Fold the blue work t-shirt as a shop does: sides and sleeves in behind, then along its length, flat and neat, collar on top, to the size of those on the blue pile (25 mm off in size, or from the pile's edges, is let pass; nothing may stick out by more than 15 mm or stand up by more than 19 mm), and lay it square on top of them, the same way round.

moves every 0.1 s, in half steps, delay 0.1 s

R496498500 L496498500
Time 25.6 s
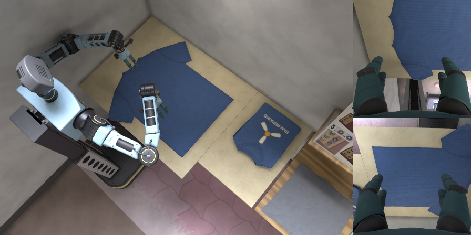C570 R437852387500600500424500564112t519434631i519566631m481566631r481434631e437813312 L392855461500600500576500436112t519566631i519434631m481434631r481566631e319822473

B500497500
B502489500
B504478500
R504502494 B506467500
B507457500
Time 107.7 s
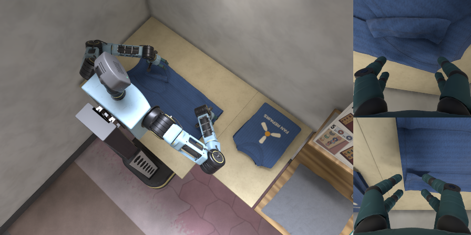C570 R510903390517596521424500565039t519472631i519528631m481527631r481472631e509824307 L430905486511596524408500540102t519559631i519441631m481441631r481559631e349837471

R512512516486500512500 L508524516500500500500
R510514514486500512500 L506528514
R510514512488500510500 L506532512
R508514512490500508500t500501500i500499500m500498500r500501500 L504536510
R506514508492500506500m500499500 L502540508
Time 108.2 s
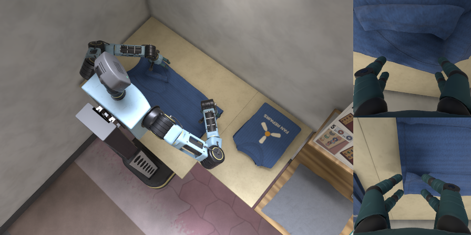C570 R512906393508599511424500565038t519473631i519527631m481527631r481473631e509831313 L432910489510597524408500540102t519559631i519441631m481441631r481559631e352839471

R504516508492500506500 L498540504
R504518504492500506500 L496530496
R502520506494500506500 L492516488
R502522504494500506500 L490506482
R502524504494500504500 L490500478e492496502
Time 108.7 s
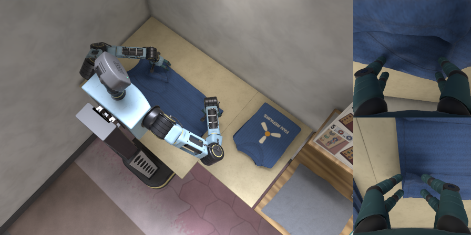C570 R514910394504600505424500565036t519474631i519526631m481526631r481474631e508834318 L432917490510597524408500540102t519559631i519441631m481441631r481559631e353841469

R502524502494500504500 L488500474
R502526502 L486498470
R502528502496500502500 L486500468
R500530502498500502500 L484500466
R500532500498500502500 L482500464
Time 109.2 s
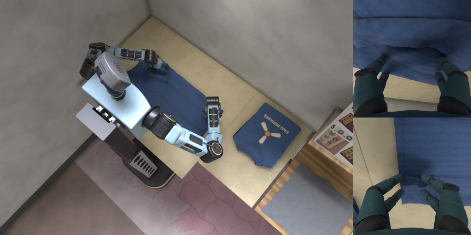C570 R514915395501600501424500565036t519474631i519526631m481526631r481474631e507838321 L430917485511596524408500540102t519559631i519441631m481441631r481559631e351841469

R500530500 L482500462
R498522500 L482500460
L482500460
L482498458
L482498458
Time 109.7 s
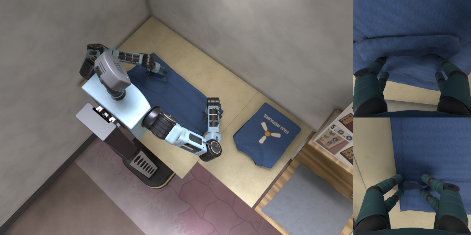C570 R514920395500600500424500565036t519474631i519526631m481526631r481474631e506840323 L426917478511596524408500540102t519559631i519441631m481441631r481559631e348841468

L482500458
L482500458
R500500498 L480500458
L480500456
Rm500501500 L480500456
